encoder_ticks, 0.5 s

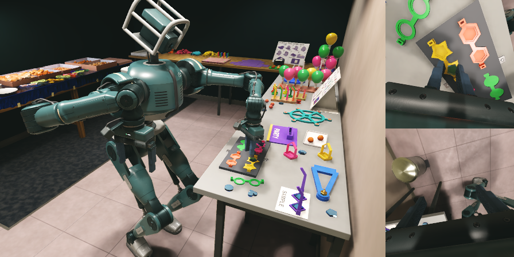R joints 111 82 -92 116 -80 105 110, 356 -386 919, 0 0 -100, -97 -25 0, 100. L joints 87 32 -91 96 88 -87 -56, 474 116 790, 0 -1 -100, -87 50 0, 26. Torso joints 248. Base. Camera 916 -796 1349, -58 70 -42, 77 64 1
3311,2986,997,3365,1143,3246,3304,100,3043,2413,1011,3136,3047,1053,1408,26,248,0,0,2048

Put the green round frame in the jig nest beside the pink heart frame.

3312,2986,998,3364,1144,3247,3304,100,3025,2260,1035,2888,3029,1042,1837,26,248,0,0,2048
